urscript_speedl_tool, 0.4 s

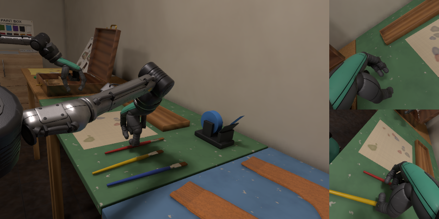R -73 293 580, 0 100 -2, -48 2 88, 13, tips 17 27 107, 17 66 108, 6 44 74, -10 40 66, -22 39 59. L -370 254 981, 12 99 -9, -82 5 -57, 34, tips 15 -22 124, 24 -71 125, 6 -71 125, -10 -40 66, -21 -39 60. Base. Camera 1120, 3 31 95, 100 -8 0

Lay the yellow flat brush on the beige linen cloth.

speedl(in_tool([-0.016, -0.057, -0.004, -0.03, -0.01, -0.41]), a=5) # right
rq_move(221) # right
set_thumb([0.000, 0.000, 0.000]) # right
set_index([0.000, -0.001, -0.002]) # right
set_middle([0.000, 0.000, 0.000]) # right
set_ring([0.000, 0.000, 0.000]) # right
set_little([0.000, 0.000, 0.000]) # right
speedl(in_tool([0.000, 0.000, 0.000, 0.00, 0.00, 0.00]), a=5) # left
rq_move(164) # left
set_thumb([0.000, 0.000, 0.000]) # left
set_index([0.000, 0.000, 0.000]) # left
set_middle([0.000, 0.000, 0.000]) # left
set_ring([0.000, 0.000, 0.000]) # left
set_little([0.000, 0.000, 0.000]) # left
set_base([0.000, 0.000, 0.000])
